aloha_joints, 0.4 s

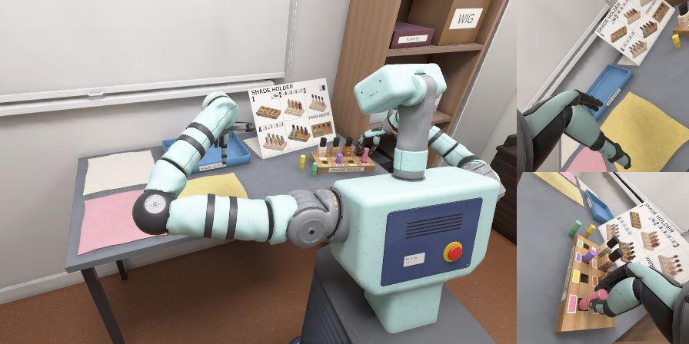R joints 56 62 -17 97 109 -91 12, 592 -255 86, -1 3 -100, 66 75 1, 13, tips 14 27 104, 18 51 105, 4 53 105. L joints 7 95 41 125 119 -100 71, 450 364 231, 0 0 -100, -100 0 0, 81, tips 13 10 103, 18 -89 104, 3 -89 105. Torso joints 119. Base. Camera -341 476 707, 79 -23 -56, -25 -97 4
[0.122, 1.664, 0.720, 2.181, 2.074, -1.753, 1.243, 1.00, 0.013, 0.010, 0.103, 0.018, -0.089, 0.104, 0.003, -0.089, 0.105, 0.973, 1.074, -0.305, 1.695, 1.905, -1.580, 0.202, 0.16, 0.014, 0.027, 0.104, 0.018, 0.051, 0.105, 0.004, 0.053, 0.105, 0.119, 0.000, 0.000, 0.000]

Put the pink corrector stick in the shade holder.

[0.122, 1.664, 0.719, 2.181, 2.074, -1.753, 1.243, 1.00, 0.013, 0.010, 0.103, 0.018, -0.089, 0.104, 0.003, -0.089, 0.105, 0.968, 1.071, -0.305, 1.696, 1.899, -1.576, 0.200, 0.00, 0.015, 0.038, 0.101, 0.018, 0.045, 0.103, 0.004, 0.049, 0.104, 0.119, 0.000, 0.000, 0.000]
